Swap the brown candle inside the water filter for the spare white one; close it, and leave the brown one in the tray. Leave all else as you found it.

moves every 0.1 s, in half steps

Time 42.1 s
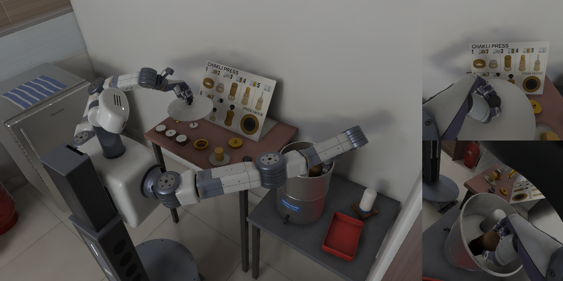C540 R585733471501600500423500564027t517518624i516575625m506545563r490543556l478542551e532689430 L456694554551584481465500406025t515474625i520434625m504434626r487440622l472438610e352685573

R498500499500526500500t500498500i500502500
R500500500499546502500t500497500i500504500
R501500498499572502500t500493500i500509500m500499503r500499502l500499501e492496385
R499500498500588500500t499493500i499506500m500500506r500500504l501497503 Li500516495r500501500
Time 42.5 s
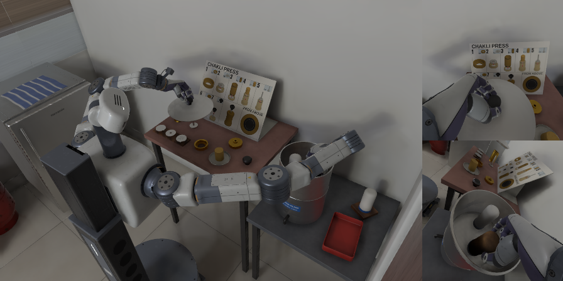C540 R585733471500600499454501589036t517512624i516582625m506544565r490542557l478541551e531689414 L456695555551584481465500406025t515474625i520434625m504434626r487440622l472438610e352685573

R497500497502578501500t499496500i499503500m500500506r500499504l500499504
R496498499502554501500t499500500m500500506r500497504l500499503
R499500502500540500500m500499505r500498504l501500505
R500502500501534498500m500499504r500498504
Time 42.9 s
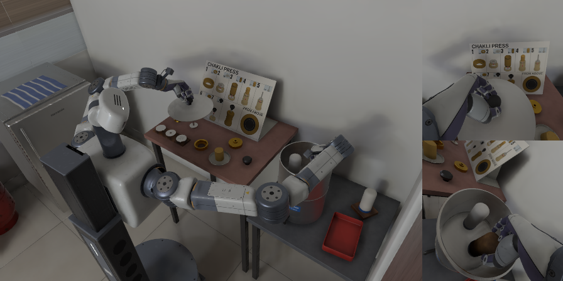C540 R584733471500600500488500599039t515510624i515583625m506544572r490540562l478539556e528690397 L456695555551584481465500406025t515474625i521434625m504434626r487441622l472438610e352685573

R501502498501534498500r500500502l501500504
R501500498500534500500r500500502
R500500500500546500500
R500500500500568500500r500500502
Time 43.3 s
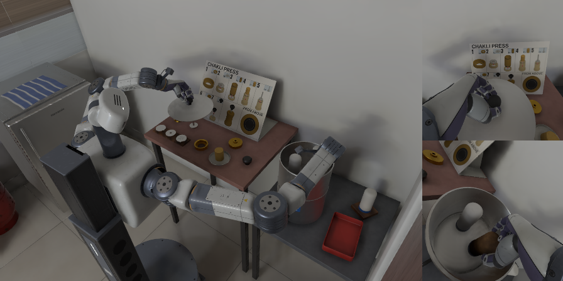C540 R585733471500600500522500597038t515510624i515583625m506543574r490540565l479539560e526692391 L456695555551584481465500406025t515474625i521434625m504434626r487441622l472438610e352685573

R498500499500584500500
R498500499500590500500
R500498500500592500500
R500498500500596500500e502488509
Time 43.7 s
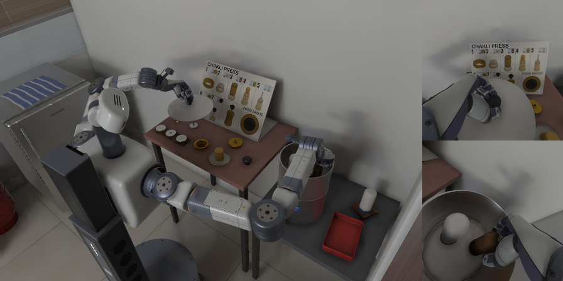C540 R584733471500600499571501570038t515510624i515583625m506543574r490540566l479539560e523695385 L456694554551584481465500406025t515474625i521434625m504434626r487441622l472438610e352685573

R502500501500598500500
R502498501501602498500
R500502500500606500500
R500500500500610500500e523456578
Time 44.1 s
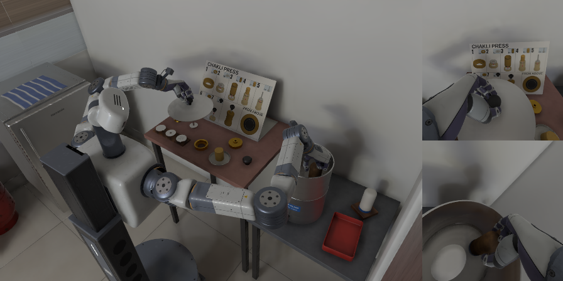C540 R584733471500600501600500496038t515510624i515583625m506543574r490540566l479539560e526690393 L456695554551584481465500406025t515474625i521434625m504434626r487441622l472438610e352685573

R502500501500610500500
R502498501498610501500
R500502500498610501500
R500502500498612501500e509480611
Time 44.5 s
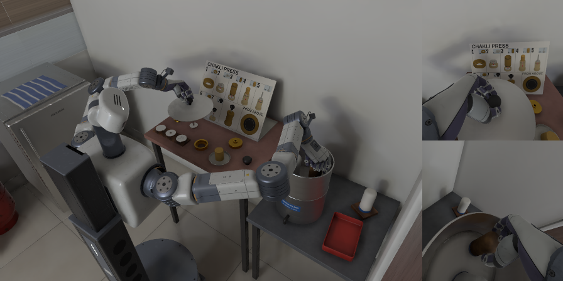C540 R585733471501600500567500426038t515510624i515583625m506543574r490540566l479539560e530683412 L456695555551584481465500406025t515474625i521434625m504434626r487441622l472438610e352685573

R500502500499612502500
R498500501499610502500e498496608
R496504499499610502500e489488609
R500500500500584500500e485480594 Lr500501499
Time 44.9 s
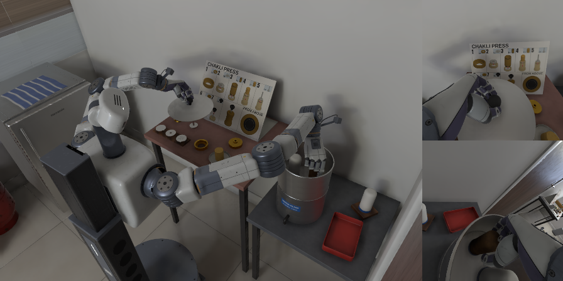C540 R584734471500600500494500400038t515510624i515583625m506543574r490540566l479539560e530681434 L456695555551584481465500406025t515474625i521434625m504434626r487441622l472438610e352685573

R502494501500544500500
R500496500
R499500498500500500500 Lr500498501
hold
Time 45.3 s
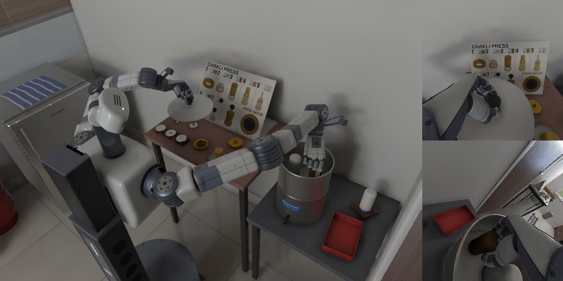C540 R584733471500600500484500401038t515510624i515583625m506543574r490540566l479539560e528679441 L456694554551584481465500406025t514474625i521434625m504435626r488441621l472438610e352685573

hold
Rt500505500i500495500
R500500500500498500500
R501500498500496500500i500495500
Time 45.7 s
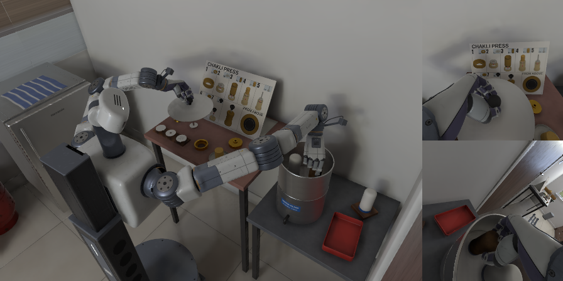C540 R584733471500600500485500401032t516514624i515579625m506543574r490540566l479539560e528679441 L456695554551584481465500406025t514474625i521434625m504434626r488441621l472438610e352685573

R501500498500494500500t500504500i500495500 Lt504474492r499500500
R500500500500492500500i500495500
R499500502500488500500t500504500i500501500
R499500502500472500500t499500500i500498500
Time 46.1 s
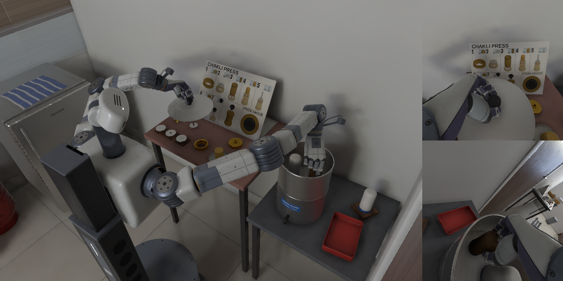C540 R584733471500600500491500400029t516517624i515578625m506543574r490540566l479539560e529678439 L456695554551584481465500406025t515474625i521434625m504434626r487441621l472438610e352685573

R500500500500452500500t500506499i501491499m500500499r500501499l500500499
R501498498500424500500t500512498i502484498m500500497r500500497l500500497e501474432
R500500500500404500500t501516497i502481497
R500500500500394500500m500500497r500500497l501500497e501502396
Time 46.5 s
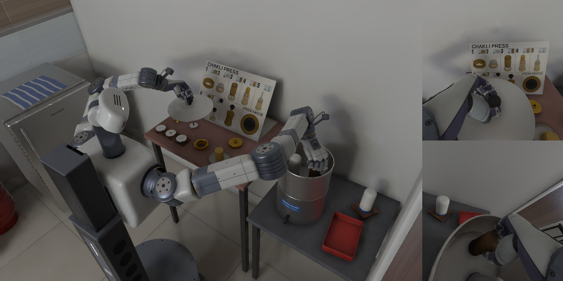C540 R584733471500600499549499413026t515518624i514576625m506543571r490540564l479539557e529674426 L456694554551584481465500406025t515474625i521434625m504434626r487441621l472438610e352685573

R500500500502392501500t501518496i502481496m500500497r500500497l501501498e502532386
R499500502502392501500m500500497r500500497l501501498e499550389
R499498502500394500500t502517497m500500497r500500497l500500498
R500498500500392500500m500500497r500500497l500500498
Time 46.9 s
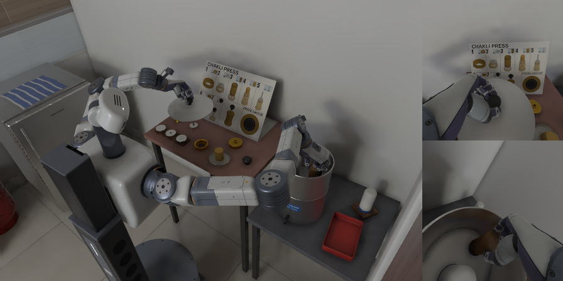C540 R584733471500600499596500472026t515519624i514576625m506543567r490540560l479540554e528682403 L456694554551584481465500406025t515474625i521434625m504434626r487441621l472438610e352685573

R499498502502392501500
R499500502502392501500m500500497r500501498l500501498
R499500502500394500500
R499498502500396500500
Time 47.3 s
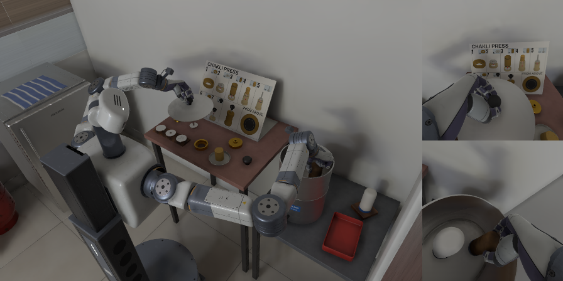C540 R585733471500600499588501548027t515518624i514575625m506543564r490541558l479541552e524692388 L456694554551584481465500406025t515474625i521434625m504434626r487441621l472438610e352685573

R499498502502402501500i503482497m500501499r500501499l500501499
R499500502502406499500
R498500499501408498500
R498498501500406500500m500501499r500501499
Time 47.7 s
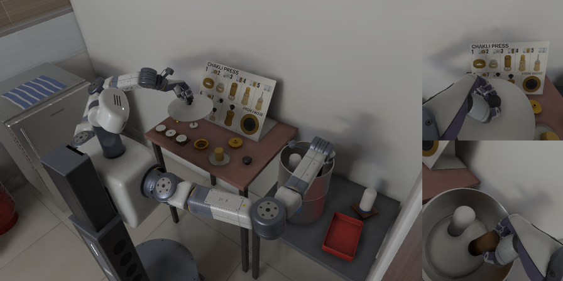C540 R585733471500600500546500589027t515518624i514575625m506544563r490541557l478542551e524693386 L456694554551584481465500406025t515474625i521434625m504434626r487441621l472438610e352685573

R499500502500404500500
R498500501500402500500
R498500499500396500500
R498500501500396500500t500519496r499501499e530478619
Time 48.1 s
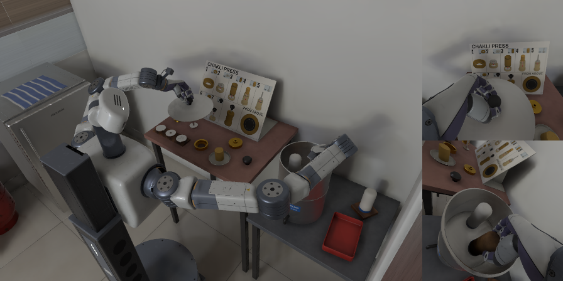C540 R585733471500600500477500597028t516518624i514575626m506545562r490542556l478542551e529690401 L456694554551584481465500406025t515474625i521434625m504434626r487441621l472438610e352685573

R499500502500412500500
R500500500500426500500
R500500500500434500500
R498500499498456499500 Lt505474491r501500500
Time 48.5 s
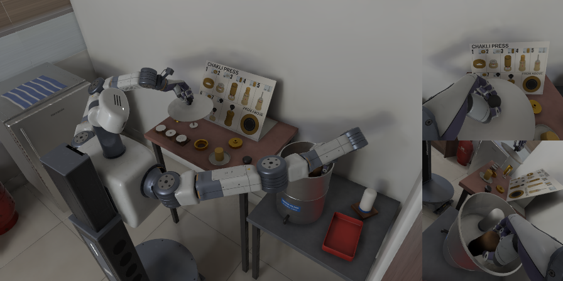C540 R585733471500600501428499569028t516518624i515575626m506545562r490543556l478542551e532689425 L456694554551584481465500406025t515474625i521434625m504434626r487441621l472438610e352685573

hold
R498500499498496499500
hold
R500500500t501516497i502486497
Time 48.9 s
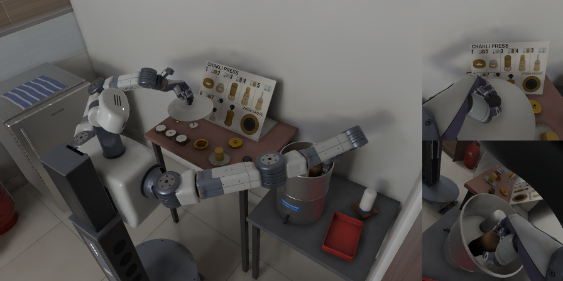C540 R584733471500600501422499563028t515517624i515574626m506545562r490543556l478542551e532689430 L456694554551584481465500406025t516474625i521434625m504435626r488441621l472438610e352685573

R501500498498502499500t500507499i501494499
R501500498498508499500t500499500i500501500
R503500497498524499500t500498500i500503500
R503500497500544500500t500496500i500505500
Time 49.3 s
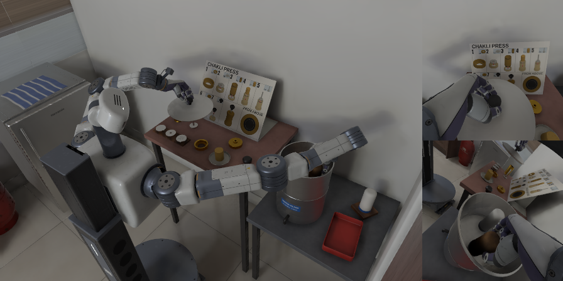C540 R585733471500600500427500568031t515515624i515576626m506545562r490543556l478542551e532689427 L456695555551584481465500406025t516474625i521434625m504435626r488441621l472438610e352685573

R501500496500568500500t500493500i500509500m500499504r500499504l501498502e491494379
R499498498501586498500t500496500i500507500m500498507l500499503 Lt503475492i499517494
R499498498501598498500i500503500m500499508r501497504l501498505
R498498499502604499500t500501500m500500506r500499505l500499504
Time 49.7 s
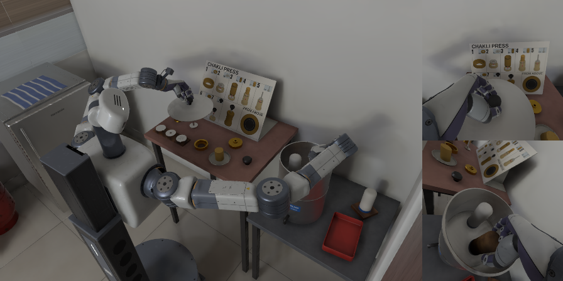C540 R585733471500600499485501599039t515510624i515584626m506543570r490540560l478540555e529689401 L456694554551584481465500406025t516474625i521434625m504435626r488441621l472438610e352685573

R500500500502602499500m500500505r500499505
R500500500502596499500i500499500r500500504l500500502
R500498500502594499500
R499498502502592501500r500500502l500500502
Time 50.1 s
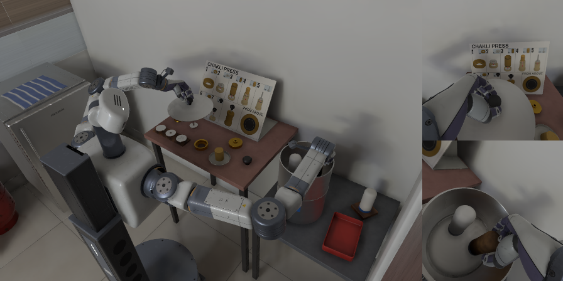C540 R585733471500600500552500585038t515511624i515583626m506543574r490540565l478540558e524694386 L456695554551584481465500406025t516474625i521434625m504435626r488441621l472438610e352685573

R499500502500592500500r500500501
R500500500500594500500l501500501e500488506
R502500501500596500500
R502498501500602500500
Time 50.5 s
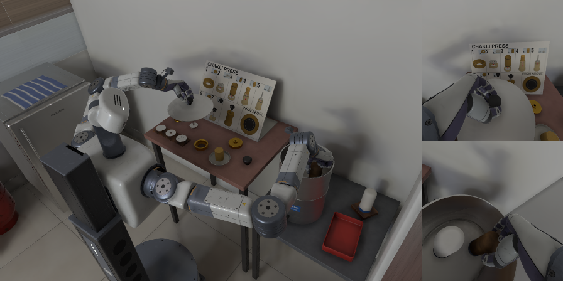C540 R584733471500600500591500542038t515511624i515583626m506543574r490540566l479540559e524692387 L456694554551584481465500406025t516474625i521434625m504435626r488441621l472438610e352685573

R500502500500606500500
R502500501500610500500e525458580
R502500501498612499500 Lt502475492
R500498500498612499500
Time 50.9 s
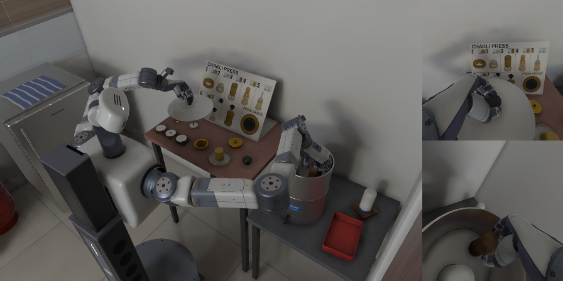C540 R585733471500600501594500466038t515511624i515583626m506543574r490540566l479540559e529685402 L456694554551584481465500406025t516474625i521434625m504435626r488441621l472438610e352685573

R498502499498610501500e515474606
R500502500499612502500
R500502500499610502500
R498502499499610502500e500496608
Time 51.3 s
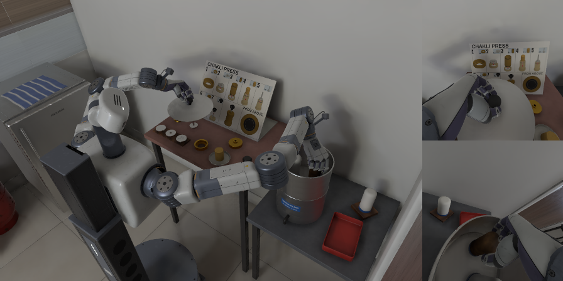C540 R585733471500600501532500405038t515511624i515583626m506543574r490540566l479540559e531682423 L456695555551584481465500406025t515474625i521434625m504435626r488441621l472438610e352685573

R498504499499608504500e488482613
R500498500499584502500e483478595
R499494502499542498500
hold
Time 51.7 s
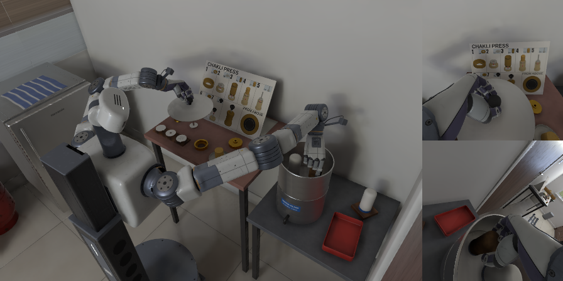C540 R584733471500600499484500401038t515511624i515583626m506543574r490540566l479540559e528679441 L456695555551584481465500406025t515474625i521434625m504435626r488441621l472438610e352685573

hold
hold
hold
Rt500505500i500495500
R501500498502498501500
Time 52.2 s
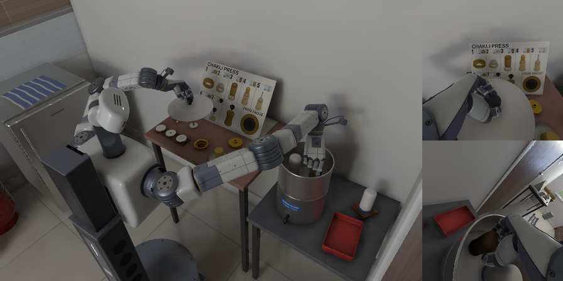C540 R584733471500600499484500401036t515512624i515582626m506543574r490540566l479540559e528679441 L456695555551584481465500406025t515474625i521434625m504435626r488441621l472438610e352685573

R501500498502496501500i500495500
R500500500500494500500t500504500i500495500
R500500500500492500500i500494500
R500500500500488500500t500504500i500499500
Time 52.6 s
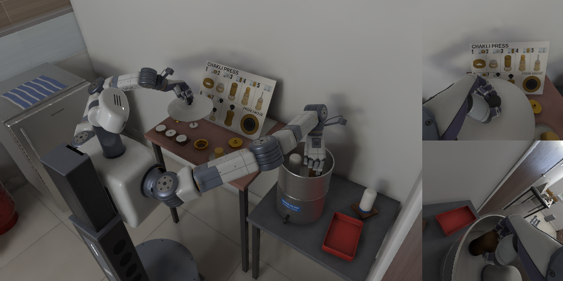C540 R585733471500600500488500401029t515516624i515577626m506543574r490540566l479540559e529678439 L456695554551584481465500406025t515474625i521434625m504435626r488441621l472438610e352685573

R500500500500472500500t500502499i501495499
R500500500500452500500t501509499i502489498m500500498r500500498l500500499
R500498500500424500500t500515497i502482496m500500497r500500497l500500497e501474434
R500500500500402500500t501517497i502482496m500500497
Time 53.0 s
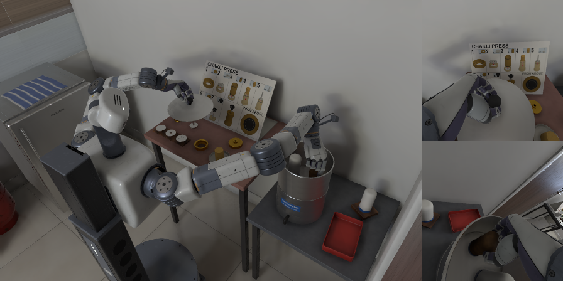C540 R585733471500600500522500403027t515518624i515575625m506543572r490540564l479540558e529675431 L456695555551584481465500406025t515474625i521434625m504435626r488441621l472438610e352685573

R500500500500394500500t501517497i502481496m500500497r500500497l501500498e503508397
R500498500500394500500m500500497r500500497l501501498e501532388
R500498500500394500500m500500497l501501498e497546389
R500498500500392500500m500500497r500500497l500500498
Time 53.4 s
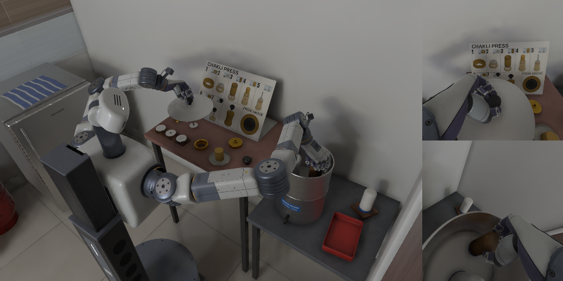C540 R585733471500600500584500446027t515518624i514575625m506543568r490540561l479540555e529680409 L456694554551584481465500406025t515474625i521434625m504435626r488441621l472438610e352685573

R498498499500392500500m500500497l500500498
R498498499502392501500m500500497r500501497l500500498
R498498499502392501500
R498498499500394500500m500501498l500501498
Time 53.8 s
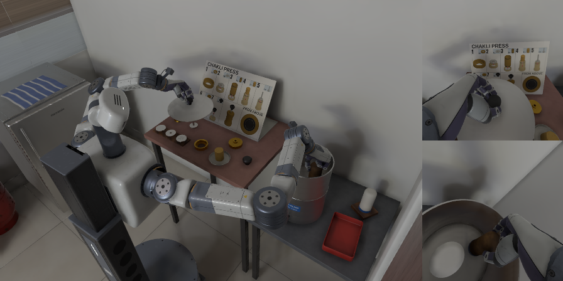C540 R585733471499600500599501512027t515518624i515575625m506543565r491540558l479540553e525690390 L456695554551584481465500406025t515474625i521434625m504435626r488441621l472438610e352685573

R498498499500398500500r499501499
R498498499502402501500
R500500500502408501500
R500500500502408501500m500501499r500501499
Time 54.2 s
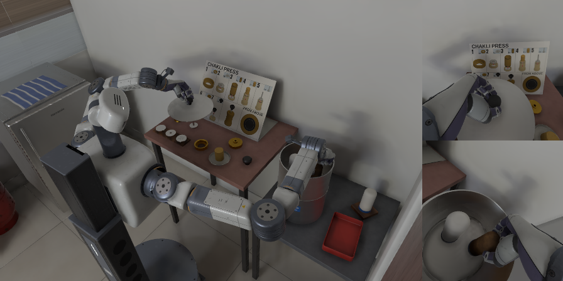C540 R585733471501600499560500580027t516518624i515575625m506544563r490541557l478541551e523694385 L456695555551584481465500406025t515474625i521434625m504435626r488441621l472438610e352685573

R500498500499408502500
R501498498499406502500
R500500500501402502500
R500500500501396502500
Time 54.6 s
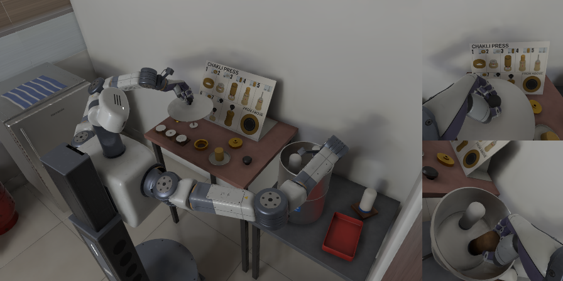C540 R585733471501600499506501600027t516518624i515575625m506545563r490542556l478541551e527691395 L456695555551584481465500406025t515474625i521434625m504435626r488441621l472438610e352685573

R500498500499396502500e531478623
R500500500499410502500t498516497r500501499
R500498500499424502500
R500500500499434504500
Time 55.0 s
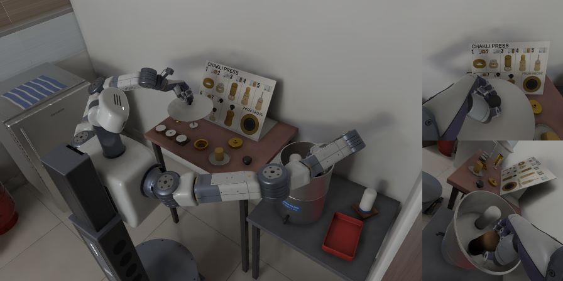C540 R585733471501600501436501577027t516518624i515575625m506545563r490543556l478541551e532688418 L456695555551584481465500406025t515474625i521434625m504435626r488441621l472438610e352685573

R498500499499456504500
R498500501498482501500
Li499516495r500501499
hold
